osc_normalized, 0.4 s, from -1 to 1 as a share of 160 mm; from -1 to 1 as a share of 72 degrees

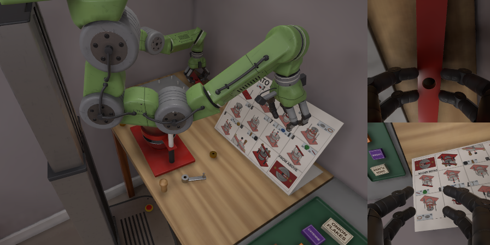R 524 -301 302, 31 0 -95, 0 100 0, 44, tips 19 -30 146, 18 30 146, -18 30 146, -18 -30 146. L 550 406 16, 0 0 -100, 100 -5 0, 28, tips 18 23 130, 18 -21 130, -18 -21 130, -18 22 130. Base. Camera 31 -741 794, 27 71 -65, 93 -36 0

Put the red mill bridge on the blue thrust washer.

[-0.002, 0.001, 0.001, 0.000, 0.000, 0.000, 0.31, 0.000, 0.000, 0.000, 0.000, 0.000, 0.000, 0.000, 0.000, 0.000, 0.000, 0.000, 0.000, -0.134, -0.220, 0.351, 0.000, -0.002, -0.020, 0.79, 0.000, 0.000, 0.000, 0.000, 0.000, 0.000, 0.000, 0.000, 0.000, 0.000, 0.000, 0.000, 0.000, 0.000, 0.000]
